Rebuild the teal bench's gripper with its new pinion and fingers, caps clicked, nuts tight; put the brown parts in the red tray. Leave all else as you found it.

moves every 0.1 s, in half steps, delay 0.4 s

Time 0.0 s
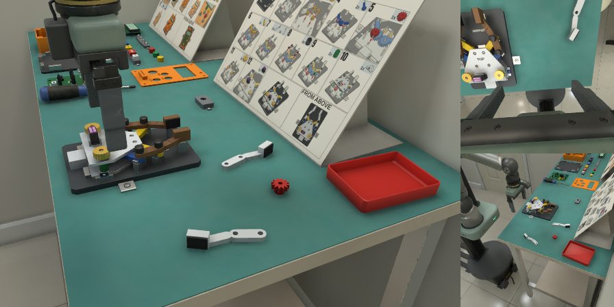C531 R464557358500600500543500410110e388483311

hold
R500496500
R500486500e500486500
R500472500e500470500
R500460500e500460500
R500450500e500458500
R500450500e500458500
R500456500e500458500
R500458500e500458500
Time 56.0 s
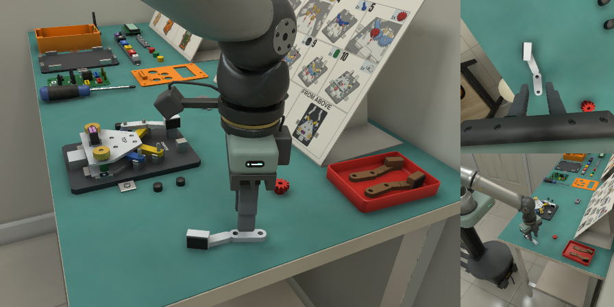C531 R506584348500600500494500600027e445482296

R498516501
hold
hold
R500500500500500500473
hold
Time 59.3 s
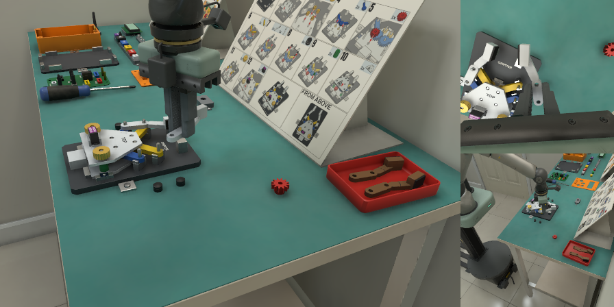C531 R482573387500600500579500438015e425470332

hold
hold
R494504496
R487510491
R477516484499498498500
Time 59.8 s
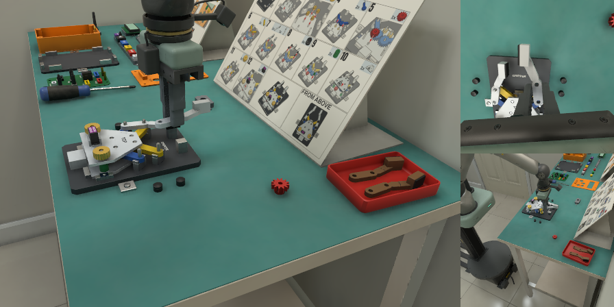C531 R479572392500600500556500417015e423470336

R471520481
R471520481500498500500
R479520483
R487518491
R494514496
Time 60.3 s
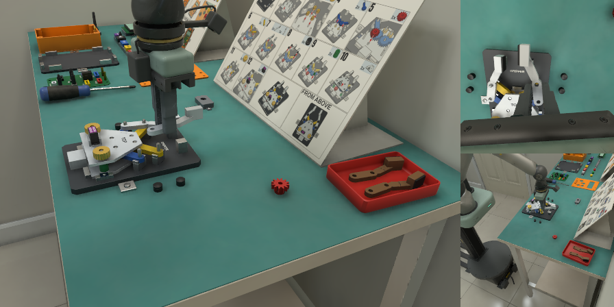C531 R475575390500600500556500417015e421469335

R499512498
R502508499
hold
hold
hold
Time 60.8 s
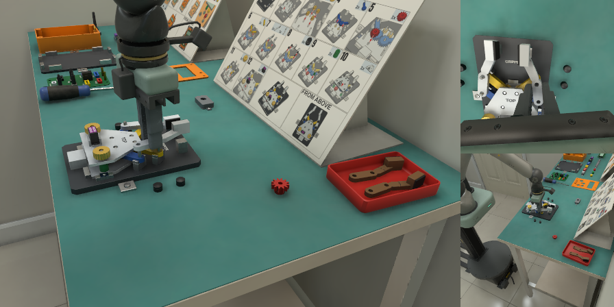C531 R471580387500600500557500418015e420468334

R500506500
R500510500
R500512500
R500510500500498500510
R500506500500498500508
hold
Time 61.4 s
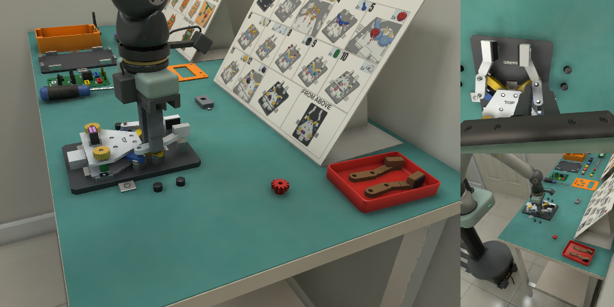C531 R471582387500600500557500418015e421468335

hold
hold
R500496500
R500490500
R499478498500502500500
R503472492500504500500
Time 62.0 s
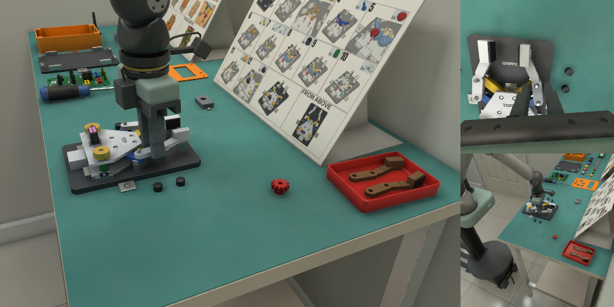C531 R471583387500600500558500418023e421469335

R507476472500510500500
R513486452500516500500
R515506442500518500500
R515528447500518500500
R510534464500512500500
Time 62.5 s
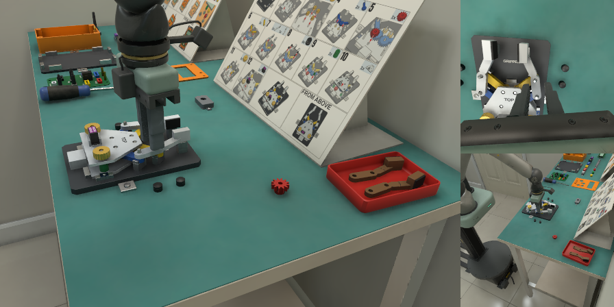C531 R471579385500600500556500417023e420467334

R505528482500506500500
R501516493
hold
hold
hold
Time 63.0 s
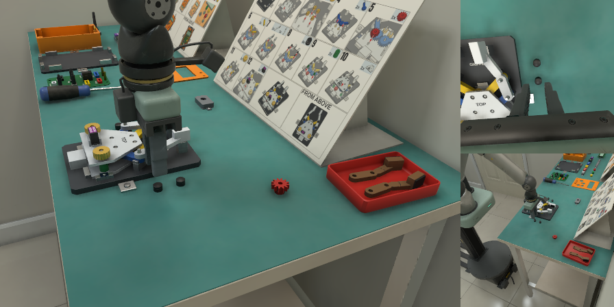C531 R474583373500600500544500410023e420466329

R499508503
R499516503
R501524502
R501528502
R501524502e514510502
R500514500e511506499
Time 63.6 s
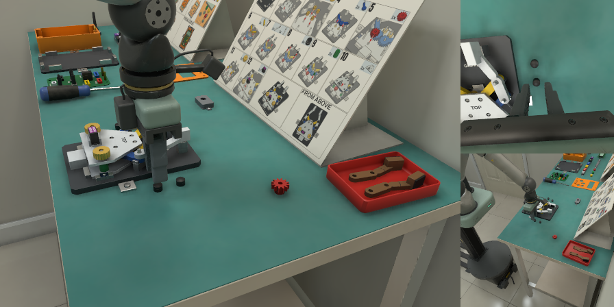C531 R475585373500600500543500410023e421467330

R499506498
hold
R500500500
R500500500500502500477
hold
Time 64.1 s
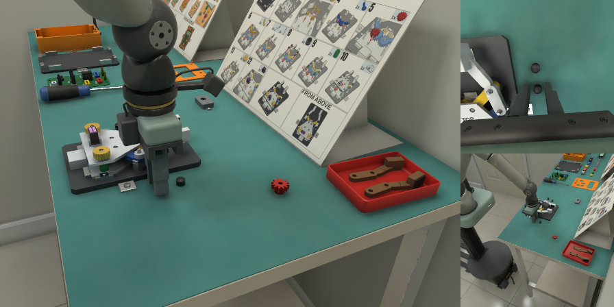C531 R475591373500600500543500410023e424469331

hold
hold
hold
hold
R500492500
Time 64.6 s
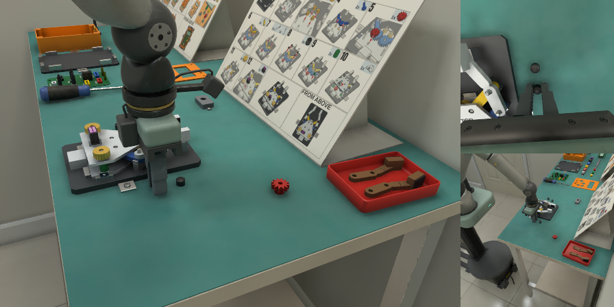C531 R474591373500600500542500409013e424469331

R500484500
R501472502
R502462504
R500452513
R498446528
R493456550
R491470564
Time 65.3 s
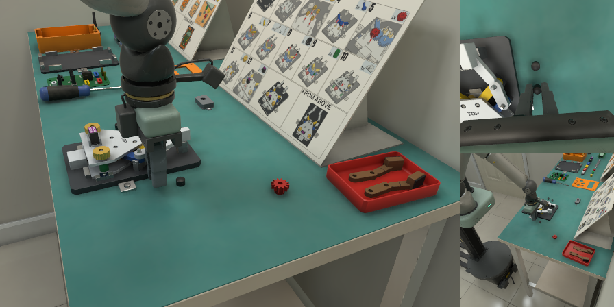C531 R475586373500600500542500409013e423468330

R493486556
R496494539
R499498521
R499500507
hold
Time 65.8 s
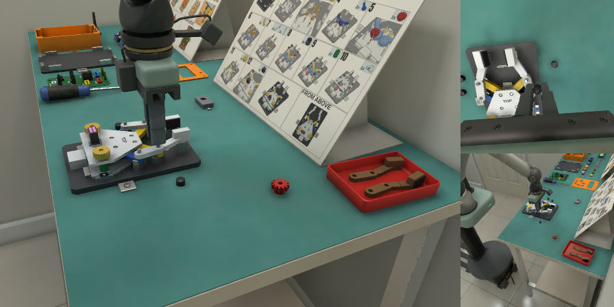C531 R473575385500600500542500409013e419466332

hold
R500506500
R500514500
R499518498500498500500
R499520498
R499518498
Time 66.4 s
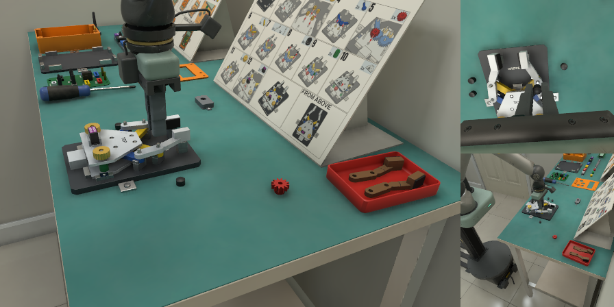C531 R473575388500600500542500409013e419467335

R500516500
R500514500
R500516500
R500514500
R500516500
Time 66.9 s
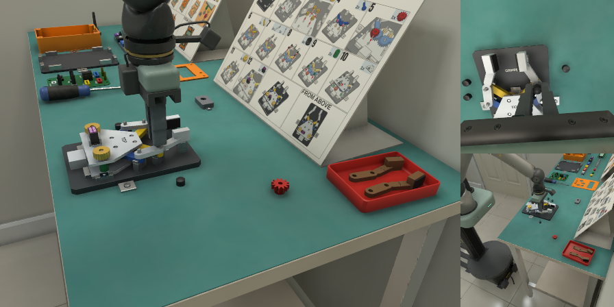C531 R473580388500600500543500410013e421468336

hold
hold
R500508500
R500502500498500501510
R500500500500500500508
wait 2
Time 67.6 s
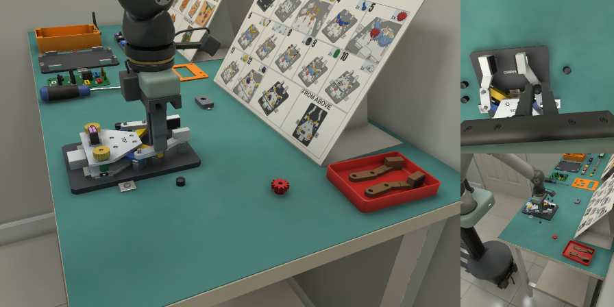C531 R473581388500600500543500410013e421469336

R500498500
R500494500
R500490500
R503482496
R508478489
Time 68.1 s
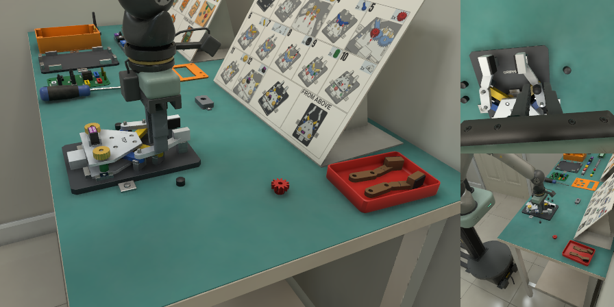C531 R473581388500600500543500410021e421469336

R523482474
R536496459498500501503
R538516453
R534532460
R523534474
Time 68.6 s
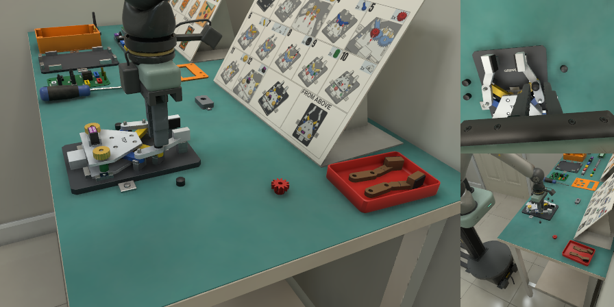C531 R474578387500600500543500410021e420468335

R512526488
R502516495
hold
R500500500
hold
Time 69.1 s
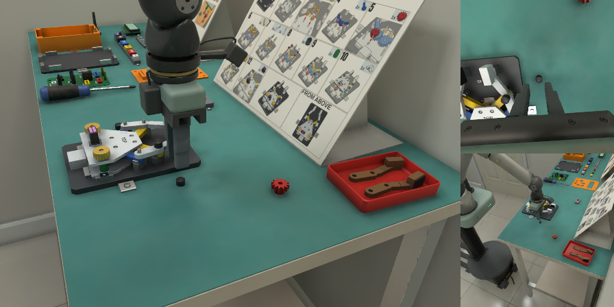C531 R482582377500600500543500410024e425470332

hold
R501508502
R501516502502502499500
R501524502
R500528500
R500524500
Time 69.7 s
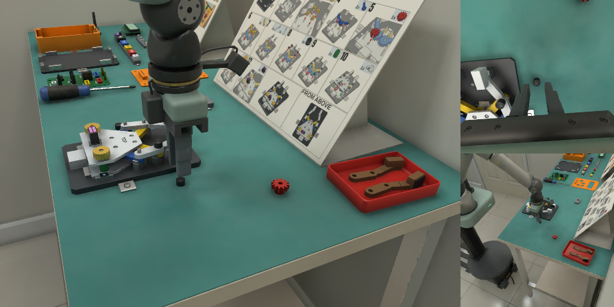C531 R483584376500600499543500410024e426471332

R500514500
R500506500
hold
hold
R500500500500500500476
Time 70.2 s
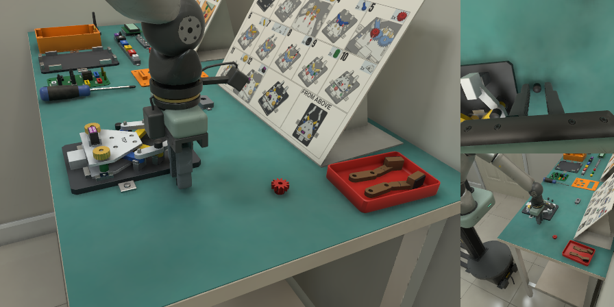C531 R483590377500600500542500409024e428473334

hold
hold
hold
hold
hold
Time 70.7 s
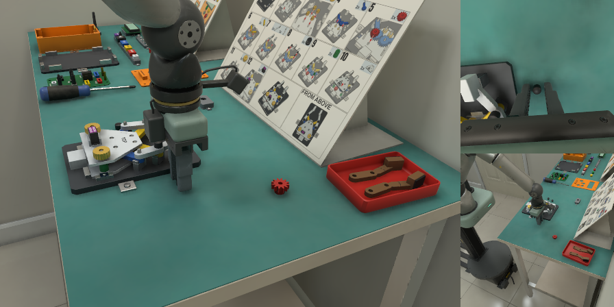C531 R483591377500600500542500409012e429473334

R498494501
R498484501
R498470501
R497458504
R484448508
R468446513
R446458521
R432474530
